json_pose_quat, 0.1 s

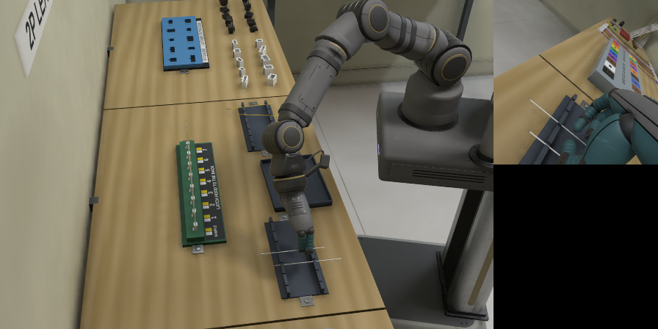R 329 465 838, -12 -3 -99, -25 97 0, 6, tips 15 26 91, 15 53 92, 5 37 62. Base. Camera 323 1222 1647, 12 -77 -63, -99 -16 0
{"arm": {"position": [0.329, 0.465, 0.838], "rotation": [0.061, 0.127, -0.990, 0.008], "gripper": 0.006, "thumb": [0.015, 0.026, 0.091], "index": [0.015, 0.053, 0.092], "middle": [0.005, 0.037, 0.062]}, "base": [0.000, 0.000, 0.000]}

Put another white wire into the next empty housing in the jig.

{"arm": {"position": [0.337, 0.460, 0.816], "rotation": [0.072, 0.127, -0.989, 0.010], "gripper": 0.000, "thumb": [0.015, 0.031, 0.091], "index": [0.016, 0.049, 0.092], "middle": [0.005, 0.037, 0.061]}}
